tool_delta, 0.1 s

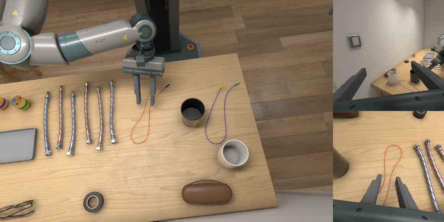R -119 708 296, -8 84 -53, -99 0 15, 39. L 443 435 370, -69 7 -72, -72 -2 70, 128. Camera 751, -6 94 34, 100 6 0

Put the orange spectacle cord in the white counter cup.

R497500505 L500500500500500500500
